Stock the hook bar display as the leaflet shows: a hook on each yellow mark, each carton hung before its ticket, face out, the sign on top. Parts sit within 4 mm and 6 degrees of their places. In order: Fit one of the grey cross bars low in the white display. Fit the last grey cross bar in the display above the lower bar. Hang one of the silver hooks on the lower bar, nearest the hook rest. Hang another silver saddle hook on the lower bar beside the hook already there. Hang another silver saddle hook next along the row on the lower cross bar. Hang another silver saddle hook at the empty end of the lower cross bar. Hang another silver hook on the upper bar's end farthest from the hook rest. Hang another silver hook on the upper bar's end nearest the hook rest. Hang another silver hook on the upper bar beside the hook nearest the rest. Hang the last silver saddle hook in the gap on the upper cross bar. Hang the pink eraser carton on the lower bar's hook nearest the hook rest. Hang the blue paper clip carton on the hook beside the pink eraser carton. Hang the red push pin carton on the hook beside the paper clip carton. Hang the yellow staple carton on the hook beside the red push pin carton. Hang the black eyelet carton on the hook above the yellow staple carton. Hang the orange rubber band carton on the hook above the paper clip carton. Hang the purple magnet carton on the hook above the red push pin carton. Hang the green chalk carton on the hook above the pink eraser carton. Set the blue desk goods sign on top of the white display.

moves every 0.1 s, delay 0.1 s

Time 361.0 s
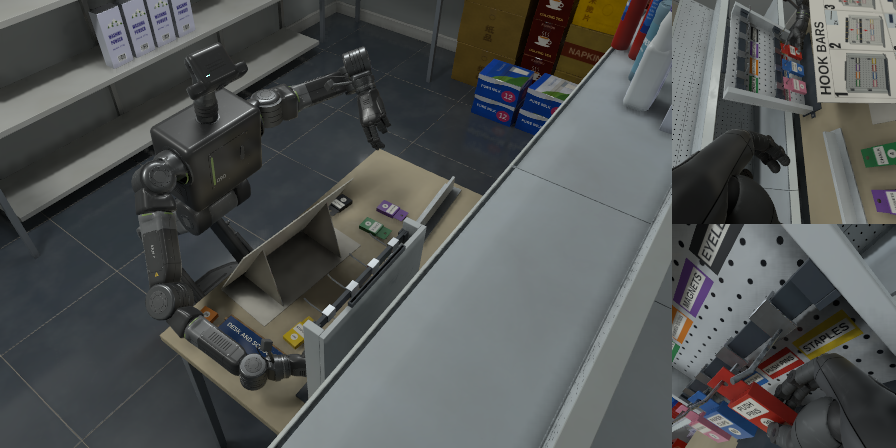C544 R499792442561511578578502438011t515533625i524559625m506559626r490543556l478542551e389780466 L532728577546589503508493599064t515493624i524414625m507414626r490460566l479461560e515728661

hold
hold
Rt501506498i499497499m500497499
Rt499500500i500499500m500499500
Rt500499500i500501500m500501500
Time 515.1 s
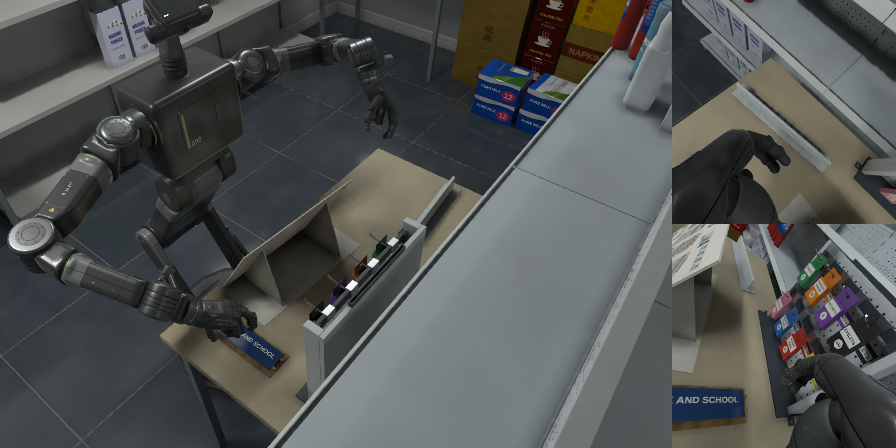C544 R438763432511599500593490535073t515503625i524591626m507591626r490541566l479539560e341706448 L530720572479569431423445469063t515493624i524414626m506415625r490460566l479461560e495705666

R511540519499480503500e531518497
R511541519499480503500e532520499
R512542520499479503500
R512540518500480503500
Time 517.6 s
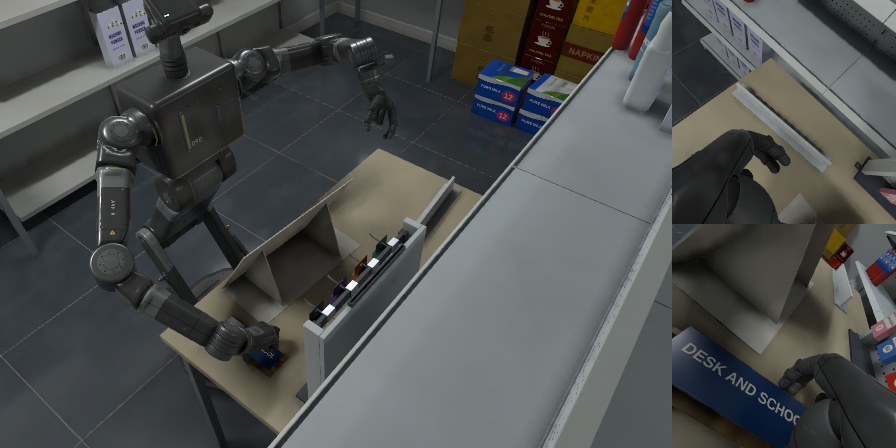C544 R448807446501600501562499578068t515505625i524588626m507587626r490541566l479539560e372727451 L530720572479569431423445469063t515493624i524414626m506415625r490460566l479461560e495705666

Rt500503500i500496500m500495500
Rt500503500i500496500m500495500
Rt500503500i500496500m500495500
Rt500503500i500495500m500495500
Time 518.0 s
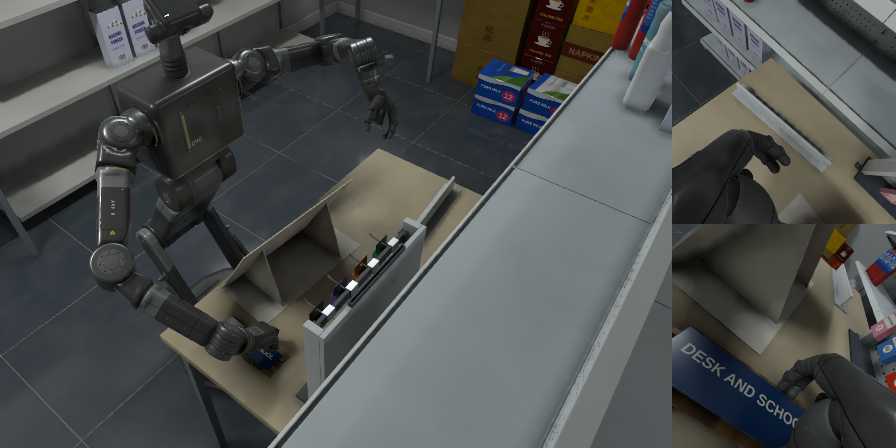C544 R448807446501600501562499578060t515508625i524583626m506582626r490541566l479539560e372727451 L530720572479569431423445469063t515493624i524414626m506415625r490460566l479461560e495705666

Rt500499500i500495500m500500499
Ri500500499m500499500
Rt500506500i500499500m500497499r500500499l500500499
Rt500513500i500497500m500494499r500500497l500500498
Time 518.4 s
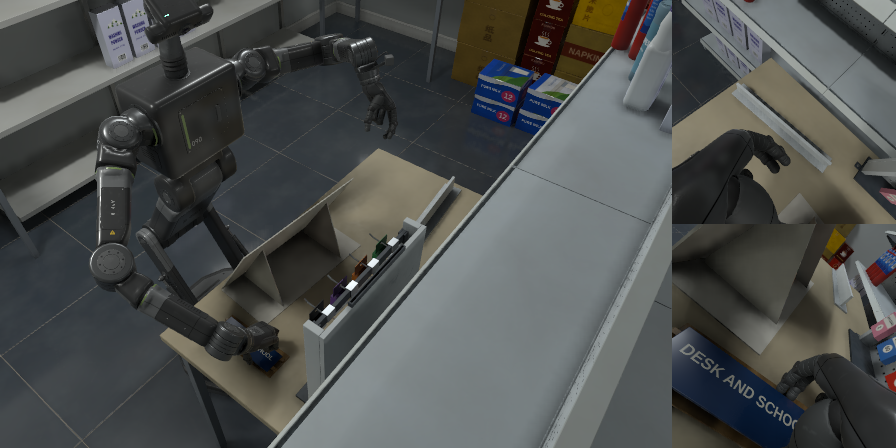C544 R448807445501600501562499578059t515506625i524580625m506580625r490541566l479539560e372727451 L530720572479569431423445469063t515493624i524414626m506415625r490460566l479461560e495705666

Rt501516499i499493500m500492499l501500497
Rm500492498r500500497
Rt501515499i499492499m499491498r500500497l501501497
Rr500500497
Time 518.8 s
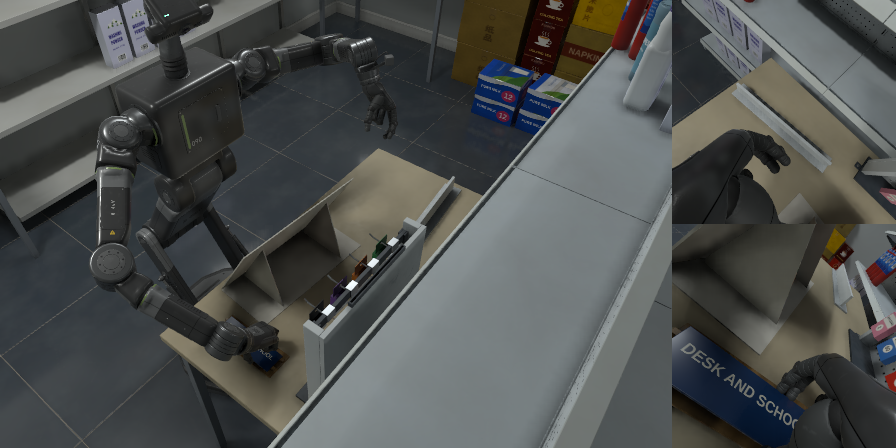C544 R448807445501600501562499578055t515509625i523580626m507579625r490540563l479539557e372727451 L530720572479569431423445469063t515493624i524414626m506415625r490460566l479461560e495705666

Rr500500497l500500498
Rr500500497l500500498
hold
Rr500501497l500501498 Lt500493500i497505500m498508500r500505499l502503500
Lt500477500m498510501
Lt498481501r500505499l502503500
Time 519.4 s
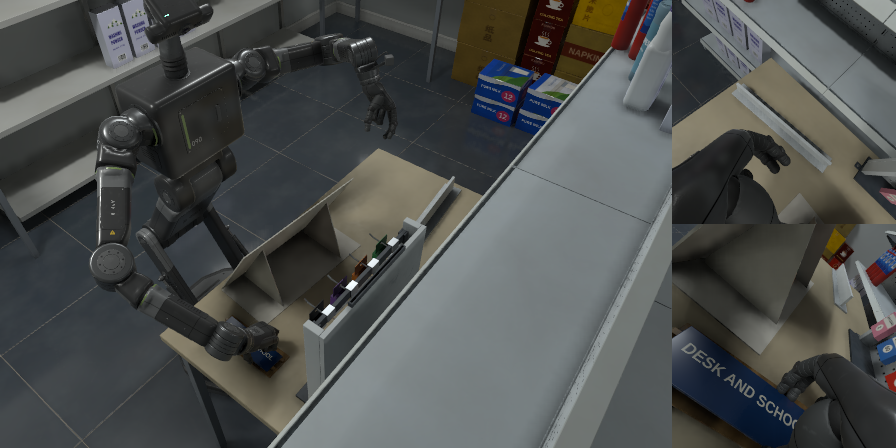C544 R448807445501600501562499578055t515509625i523579625m506579625r490540558l479540553e372727451 L530720572479569431423445469061t515491625i523415626m505416625r490461566l479462560e495705666

Rt500515498i500493499r499501499l500501499 Lt499482500m500504500r500503501
Lt500484499l501501501
Lt501488499
Rt500515499r500501499l500501499
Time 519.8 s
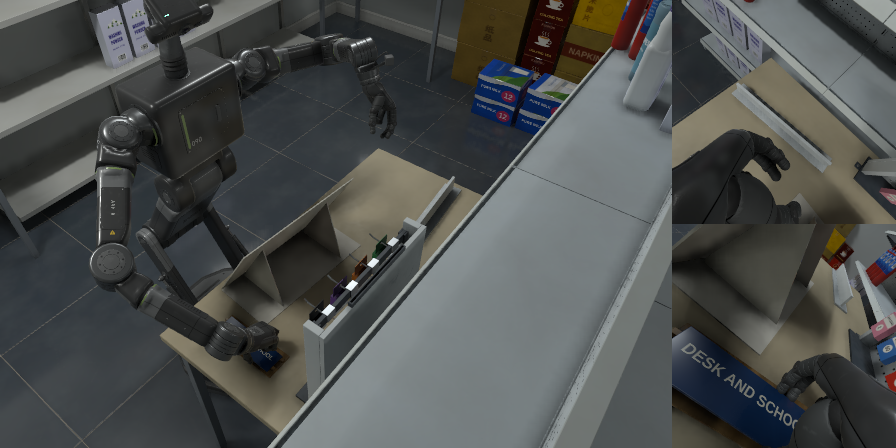C544 R448807445501600501562499578055t515509624i524579625m506579625r490542557l478541551e372727451 L530720572479569431423445469031t514468625i521419626m504425625r491466567l480465560e495705666

hold
hold
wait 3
L498499499
hold
